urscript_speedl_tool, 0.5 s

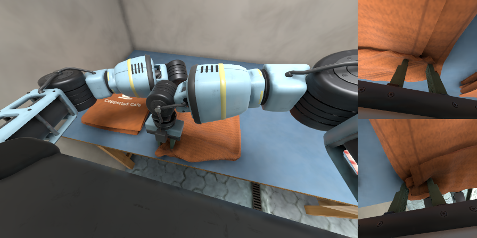R -48 418 186, -5 99 -14, 97 1 -26, 39. L 16 424 437, 11 90 43, -97 0 25, 38. Base. Head 14 54. Camera 1250, 0 81 58, 100 0 0

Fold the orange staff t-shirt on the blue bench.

speedl(in_tool([-0.001, 0.003, 0.006, 0.00, 0.00, 0.00]), a=5) # right
rq_move(193) # right
speedl(in_tool([0.000, -0.002, 0.005, 0.00, 0.00, 0.00]), a=5) # left
rq_move(191) # left
set_base([0.000, 0.000, 0.000])
set_head([0.00, 0.00])
